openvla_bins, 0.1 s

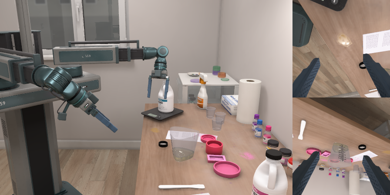R -131 95 969, 62 63 48, -42 -26 87, 80. L 58 -8 1446, -11 99 -12, 95 7 -30, 80. Camera 570, -1 -96 -29

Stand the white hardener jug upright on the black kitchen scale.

done
